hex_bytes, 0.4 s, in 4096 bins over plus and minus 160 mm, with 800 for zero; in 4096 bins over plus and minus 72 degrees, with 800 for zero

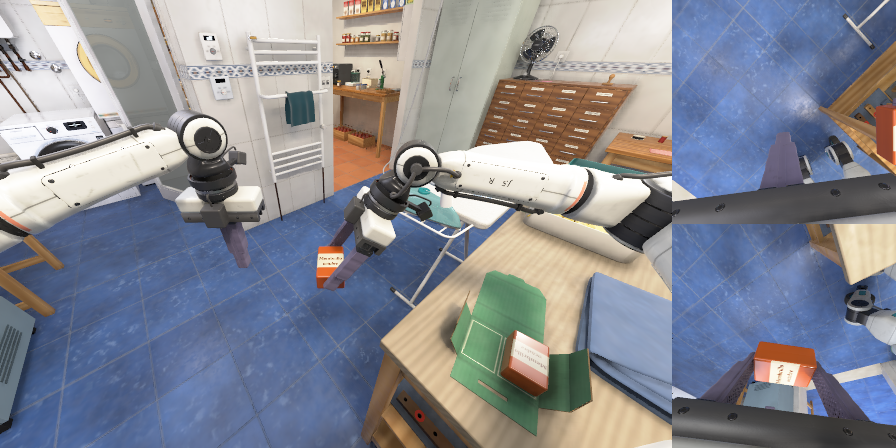R -9 355 324, -50 87 0, 1 0 -100, 88. L -198 352 335, 0 100 0, 100 0 2, 0. Base. Camera 1314, 0 61 80, 100 0 0

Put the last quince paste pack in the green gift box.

80C7FD7F88008008005A97FE80C801800800800FF67E9800774
